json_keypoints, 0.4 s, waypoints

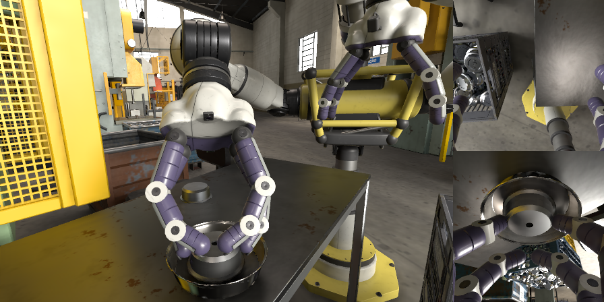R 1048 -399 65, 49 17 -86, -33 94 0, 67, tips 29 -45 234, 29 48 234, -29 16 227, -29 -17 228. L 668 -98 215, 0 0 -100, -49 -87 0, 202, tips 29 117 235, 29 -117 235, -29 -117 235, -29 117 235. Camera 1321 -304 257, -94 -25 -22, -25 97 -3
{"right": {"points": [989.1, -419.8, 168.1, 1062.0, -440.5, 65.4, 1033.3, -358.5, 65.3], "thumb": [29.5, -44.6, 234.3], "index": [29.5, 47.9, 234.4], "middle": [-29.5, 16.3, 227.0], "ring": [-29.5, -17.1, 227.5]}, "left": {"points": [667.8, -98.2, 335.3, 614.1, -195.2, 215.3, 721.7, -1.3, 215.3], "thumb": [29.5, 116.8, 234.6], "index": [29.5, -116.6, 234.6], "middle": [-29.5, -116.6, 234.6], "ring": [-29.5, 116.8, 234.5]}}

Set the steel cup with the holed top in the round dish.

{"right": {"points": [989.5, -419.7, 165.2, 1062.3, -440.8, 62.3, 1033.3, -357.8, 62.3], "thumb": [29.5, -46.8, 234.4], "index": [29.5, 50.1, 234.4], "middle": [-29.5, 18.3, 227.0], "ring": [-29.5, -19.1, 227.5]}, "left": {"points": [667.8, -98.0, 335.1, 614.1, -195.0, 215.1, 721.7, -1.2, 215.1]}}
